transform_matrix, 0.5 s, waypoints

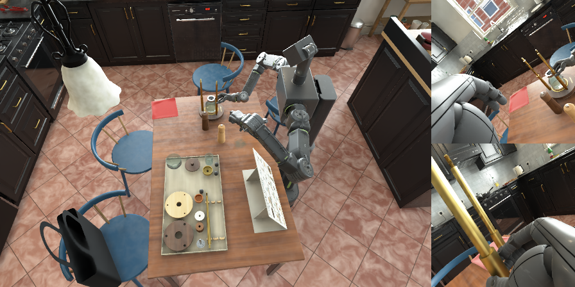R 494 -256 175, 80 54 -28, 58 -81 10, 12, tips 13 26 104, 18 50 105, 4 51 105, -11 50 102, -23 47 92. L 384 259 546, 13 -22 -97, -48 84 -26, 67, tips 13 1 105, 20 -79 105, 6 -79 105, -9 -34 55, -18 -33 50. Base. Camera 466 1079 1516, 2 -58 -81, -100 -2 0
right matrix: 0.179 0.579 0.795 0.494 0.242 -0.810 0.535 -0.256 0.954 0.097 -0.285 0.175; gripper: 0.012; thumb: 0.013 0.026 0.104; index: 0.018 0.050 0.105; middle: 0.004 0.051 0.105; ring: -0.011 0.050 0.102; little: -0.023 0.047 0.092
left matrix: -0.865 -0.485 0.128 0.384 -0.501 0.836 -0.223 0.259 0.001 -0.257 -0.966 0.546; gripper: 0.067; thumb: 0.013 0.001 0.105; index: 0.020 -0.079 0.105; middle: 0.006 -0.079 0.105; ring: -0.009 -0.034 0.055; little: -0.018 -0.033 0.050
base: 0.000 0.000 0.000

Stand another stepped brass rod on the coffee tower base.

right matrix: 0.179 0.597 0.782 0.493 0.249 -0.797 0.551 -0.256 0.952 0.096 -0.291 0.170; gripper: 0.000; thumb: 0.013 0.043 0.098; index: 0.017 0.044 0.103; middle: 0.004 0.042 0.101; ring: -0.010 0.048 0.102
left matrix: -0.865 -0.484 0.129 0.384 -0.501 0.836 -0.222 0.259 0.000 -0.257 -0.967 0.546; index: 0.019 -0.079 0.105
